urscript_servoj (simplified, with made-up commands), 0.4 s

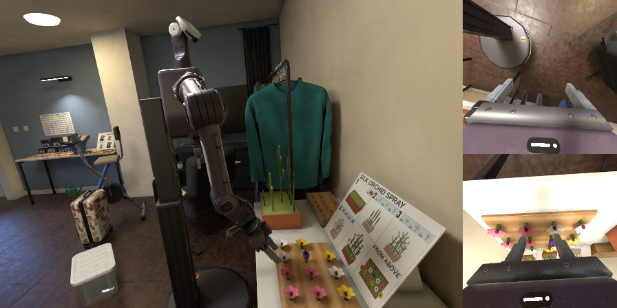R joints 38 78 -122 96 29 -23 96, 290 -454 85, 56 -10 -83, 18 98 0, 58. L joints 50 121 -134 137 -11 -28 74, 46 363 210, 0 0 -100, 0 100 0, 110. Torso joints 923. Base. Camera 101 -1103 614, 11 97 -24, 99 -14 -10
right: servoj([0.6587, 1.3630, -2.1323, 1.6784, 0.5119, -0.4019, 1.6803])
right: rq_move(120)
left: servoj([0.8807, 2.1035, -2.3442, 2.3958, -0.1939, -0.4818, 1.2932])
left: rq_move(0)
set_torso([0.923])
set_base([0.000, 0.000, 0.0000])

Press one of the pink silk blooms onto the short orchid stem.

right: servoj([0.6149, 1.3163, -2.1150, 1.5402, 0.5225, -0.3610, 1.7831])
set_base([0.000, 0.000, 0.0002])
